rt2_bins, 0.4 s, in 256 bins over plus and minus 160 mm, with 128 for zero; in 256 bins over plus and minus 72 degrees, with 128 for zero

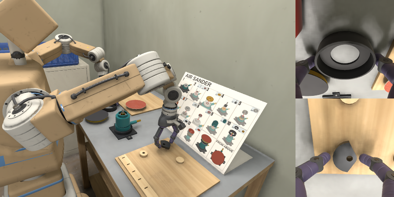R 486 -245 32, -1 0 -100, -100 2 1, 47, tips 0 -32 146, 0 32 147. L 428 219 18, 0 -34 -94, 100 -1 0, 89, tips 0 54 146, 0 -52 147. Base. Camera 39 -721 524, 53 74 -41, 83 -56 5

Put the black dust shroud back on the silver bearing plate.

0 128 128 128 128 128 128 159 128 128 128 128 128 128 128 126 150 128 128 128 106 128 125 128 128 130 127 128 128 128
